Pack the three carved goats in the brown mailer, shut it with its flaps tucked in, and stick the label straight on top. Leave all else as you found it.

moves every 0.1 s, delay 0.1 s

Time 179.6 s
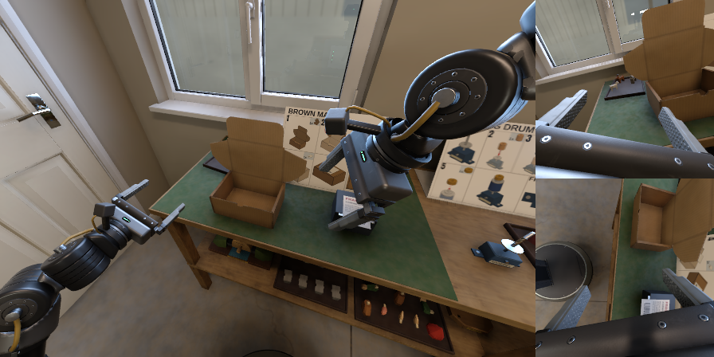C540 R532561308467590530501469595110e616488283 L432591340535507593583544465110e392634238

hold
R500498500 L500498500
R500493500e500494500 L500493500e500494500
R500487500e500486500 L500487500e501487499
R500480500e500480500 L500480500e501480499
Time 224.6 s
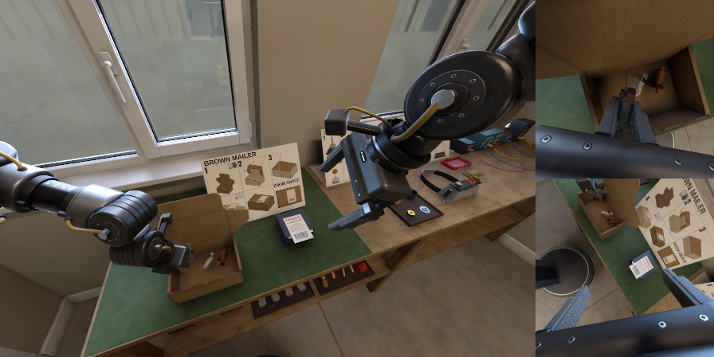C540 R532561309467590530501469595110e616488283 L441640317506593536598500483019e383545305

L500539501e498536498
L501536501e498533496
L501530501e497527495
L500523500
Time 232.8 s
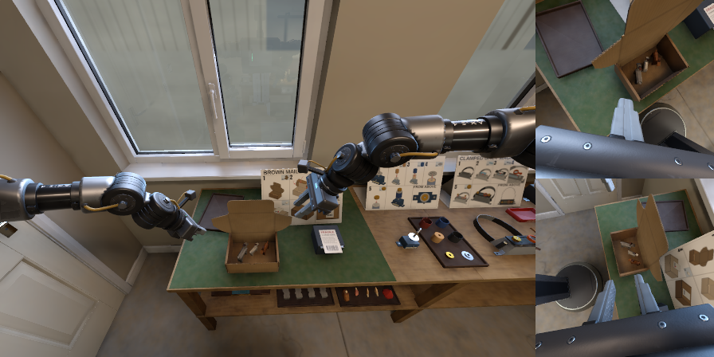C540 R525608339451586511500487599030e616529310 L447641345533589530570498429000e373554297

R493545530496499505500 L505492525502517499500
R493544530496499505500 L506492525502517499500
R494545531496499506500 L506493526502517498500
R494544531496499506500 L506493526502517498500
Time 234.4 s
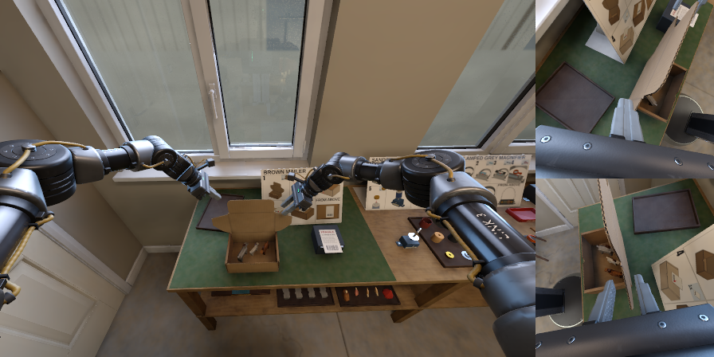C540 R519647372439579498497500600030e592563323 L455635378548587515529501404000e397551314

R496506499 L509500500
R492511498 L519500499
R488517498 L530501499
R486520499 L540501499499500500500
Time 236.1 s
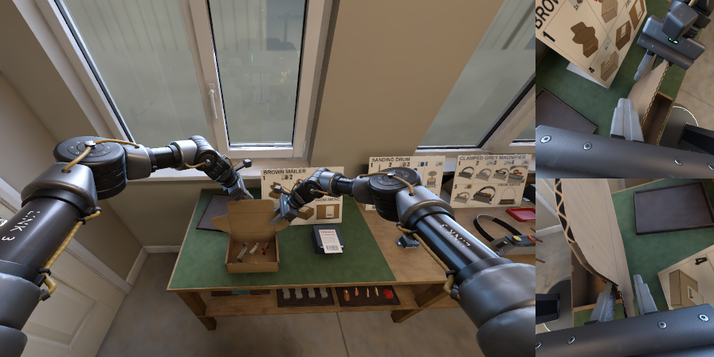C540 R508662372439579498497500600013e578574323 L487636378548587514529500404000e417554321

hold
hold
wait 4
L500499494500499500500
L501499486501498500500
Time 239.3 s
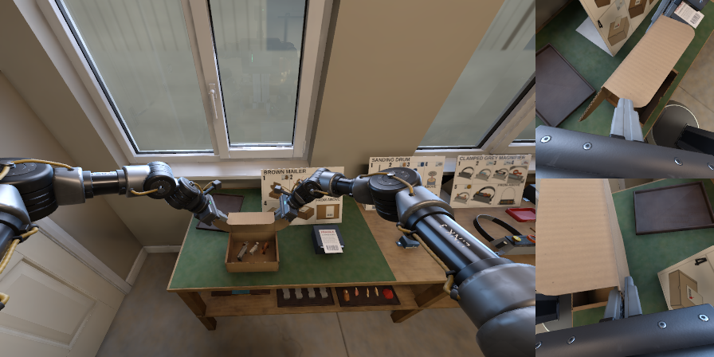C540 R508662372439579498497500600002e579574323 L461644360541589520540502409000e391555310

L478506513496515514500
L477507513496515514500
L476507513496515514500
L477507513496515513500
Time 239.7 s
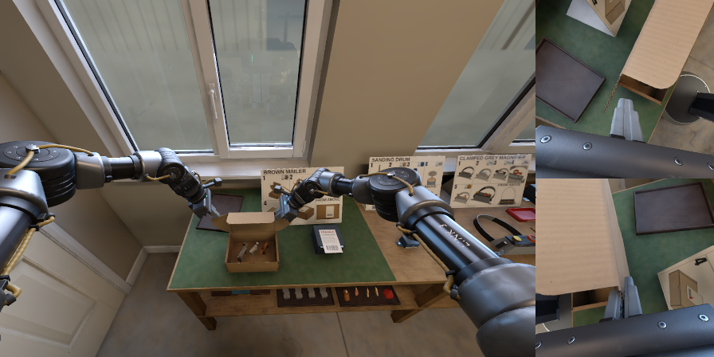C540 R508662372439579498497500600002e578574323 L453647365529595509523503403000e399551314

L481505511497513511500
L486504508498509508500
L492502504499505505500
hold
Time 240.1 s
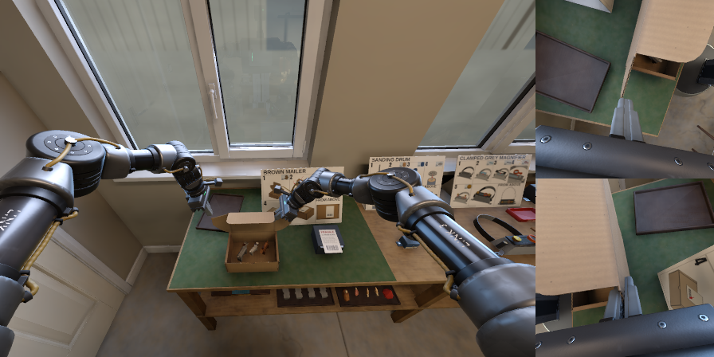C540 R507662372438579498497500600002e578574323 L445649369516599501505500400000e410550319

hold
hold
R500500499500500500523 L501501500500499500525
L501502500
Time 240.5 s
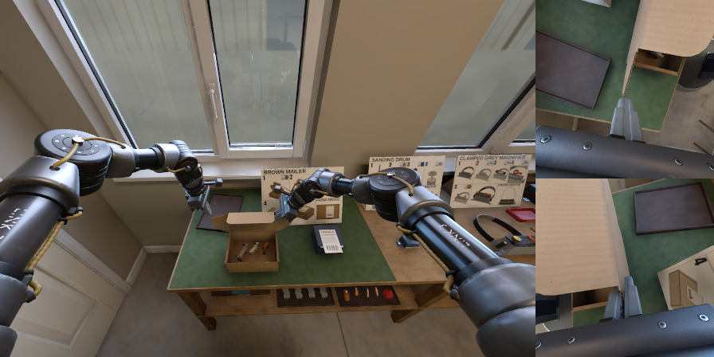C540 R508662372439579498497500600002e578574323 L444649370514599500503500400000e411550319

R502500500500500499500 L501505501
R505499501500500497500 L501507501
R512499501500500493500 L501511501
R519499501500500489500 L501513501
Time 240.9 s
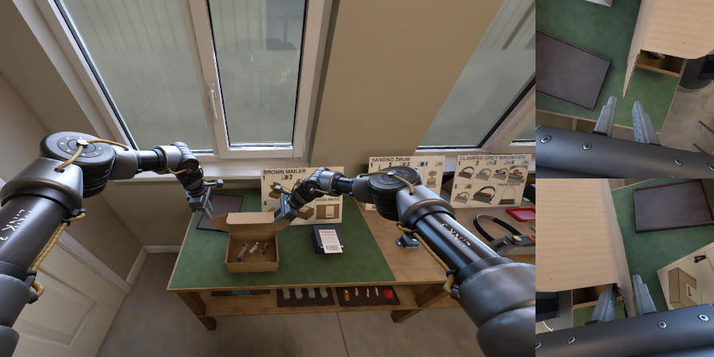C540 R510662372442582498497500600025e578573324 L444652370514599500504500400025e412552320

R526500501501500485500 L502515500
R530499501501500483500 L503516500e503517500
R532499501500500482500 L503516500
R530499501500500483500 L502514500
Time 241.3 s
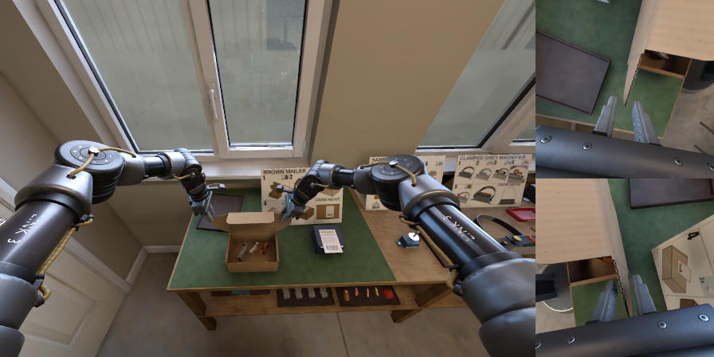C540 R521661372461592499497500600025e577565325 L445658370514599500504500400025e414557320

R522498502500500487500 L501510500
R515499501500500491500 L500508500
R508499500
R503500499500500498500
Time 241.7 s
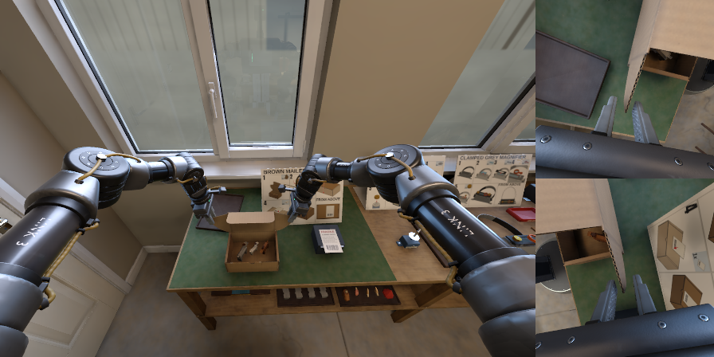C540 R528661373473596499497500600025e575561326 L445661370514599500504500400025e415560320

hold
hold
hold
R500500500500500500475 L500500500501500500475
hold
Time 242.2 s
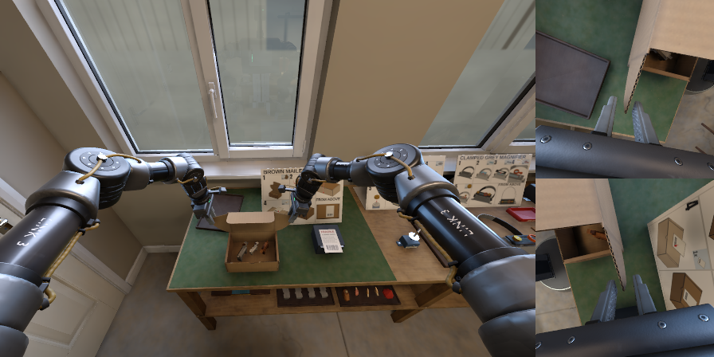C540 R528661373474597499497500600025e574561326 L445661370514599500504500400025e415560320

hold
hold
hold
hold
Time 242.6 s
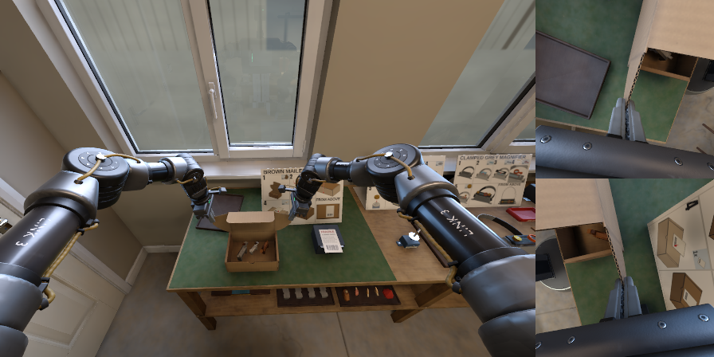C540 R528661373474597499497500600002e574561326 L445661370514599501504500400002e415560320

hold
hold
L500500500500500500500
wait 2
R499500498500502500500 L501500498500498500500
R499500497500506500500 L501500496500495500500
R499500494500511500500 L502500493500490500500
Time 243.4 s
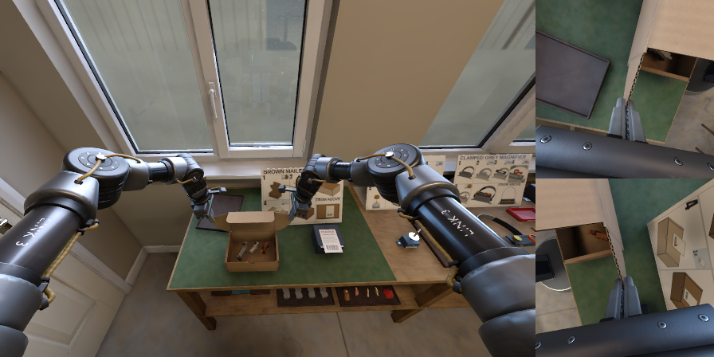C540 R528661372474597500500500600002e575561326 L445661370514599501507500400002e414560320

R498500491500515500500 L502500491500486500500
R497500489500517501500 L503499489500483500500
R496500488500519501500 L504499488500481499500
R496500488500519501500 L505499489499480499500
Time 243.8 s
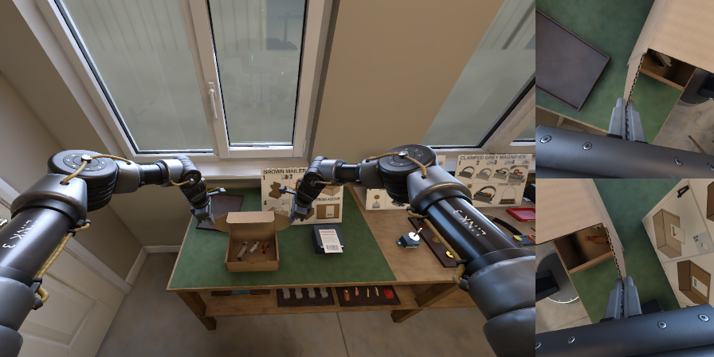C540 R528661369475597506520499598002e580561325 L446661366513599504525501403002e410560318

R495500488500520501500 L506500489499480499500
R494500489499520501500e505501499 L507500489500481499500
R493500489500520501500e502502500 L507500489500481499500
R493500490500519500500 L508500490500480499500
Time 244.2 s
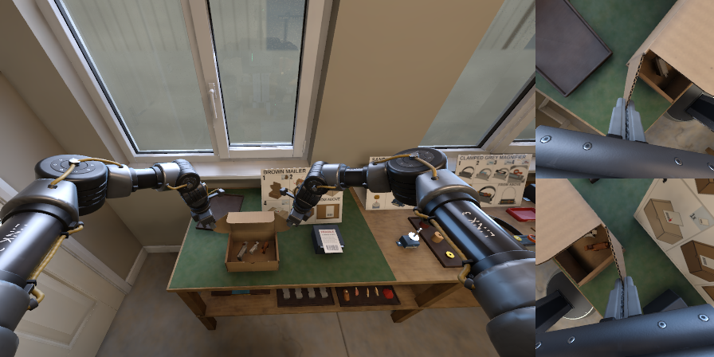C540 R526662364478597513549499587002e585563324 L448662362511599508553501415002e405562316

R492501489500519500500 L508500490500480499500
R492500491500519501500 L509500491500480499500
R491501490499520501500 L510500492499481499500
R491500491499520501500 L510500492499481499500
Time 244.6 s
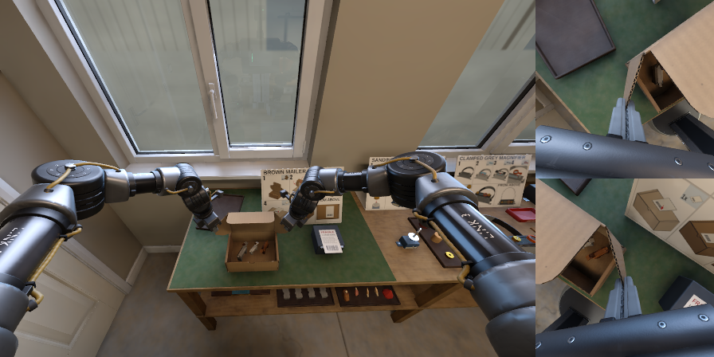C540 R524662361481597518568499573002e585564324 L451662359509599511572501431002e404564316

R490500492500519500500 L510500493500480500500
R489501493501519500500 L511500493501480500500
R489501492501519501500 L511500493501481499500
R489501492502519501500 L511501493502481499500
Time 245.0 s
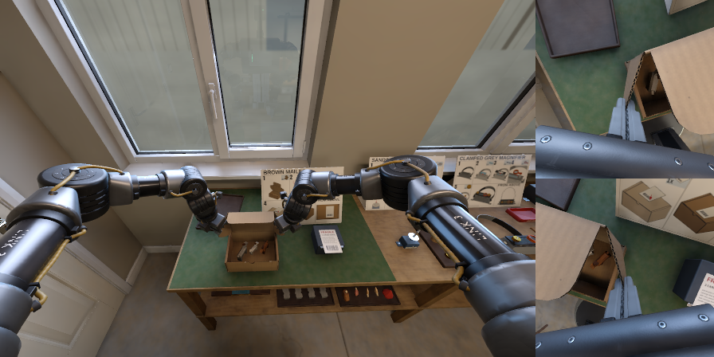C540 R520662358487596523585499552002e581567324 L454662356506599513588501453002e405566316

R489502493502519501500 L512501493502481499500
R489503493503519501500 L512502493503482499500
R489503493504519501500 L512503494504482499500
R489504492506517502500 L511504494506482498500
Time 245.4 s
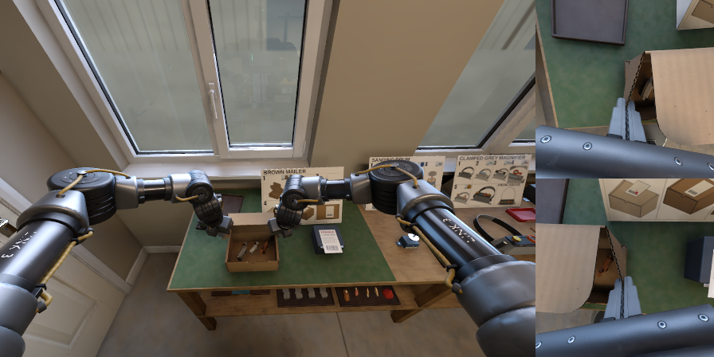C540 R516663355493595529596499527002e576570325 L459663353503598518598501478002e407569316

R489506492508517502500 L511505493508483498500
R491508491510515502500 L509507491510486498500
R493510490513512502500 L508509491513488498500
R495513489515508502500 L506512490515492499500
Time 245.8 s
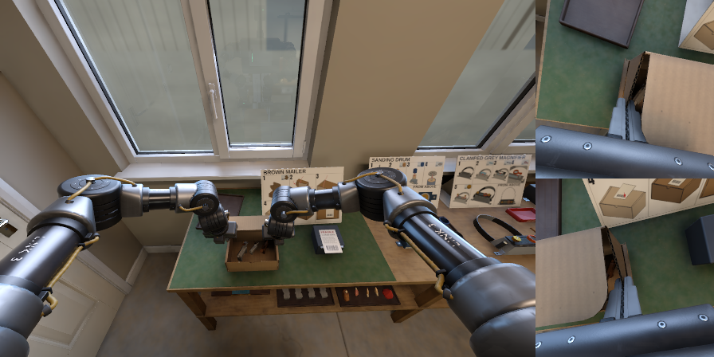C540 R512665352498591542600500505002e569574324 L463665350500595530600500501002e409573316

R497515488517505502500 L504514490517495499500
R498517488519502501500 L503515491519497499500
R499518489519500500500 L502517491519499500500e499523492
R500519490520498500500e485525490 L501517492519500500500e500519492
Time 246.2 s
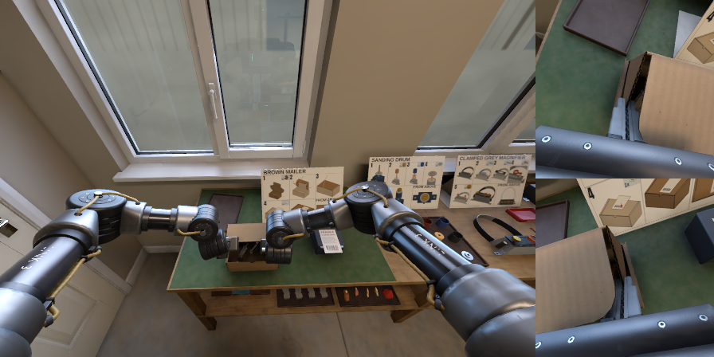C540 R511670349499578563600502498002e565583321 L464671347498585553600498506002e408582313

R500519491519498499500e483523489 L501517493519500501500e505513498
R500519492518498499500 L500518493518500501500e517503505
R500517493517498499500 L499516495516501501500e530495511
R500513495513498499500 L499512497512501501500
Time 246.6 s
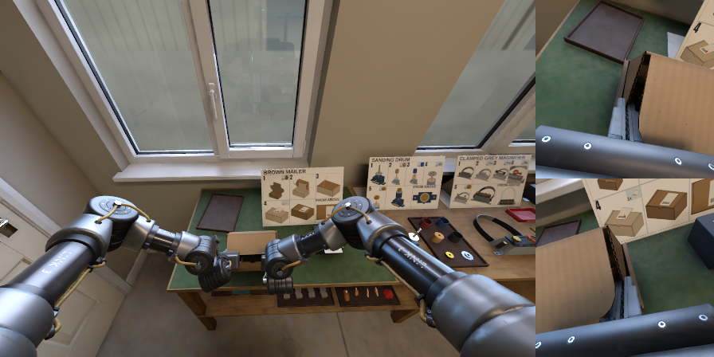C540 R511677346498559581600503500002e560592317 L464678344497568573600499505002e411587312

R501509497509499499500 L500508499508501500500
R500505499
hold
hold
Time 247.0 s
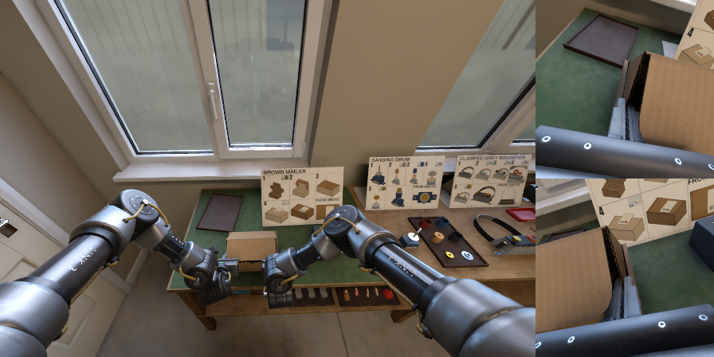C540 R511680345498550587600502501002e554597314 L464680343498560580600499504002e422585316

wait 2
R500501499
R500500500500500500500
hold
R500500500
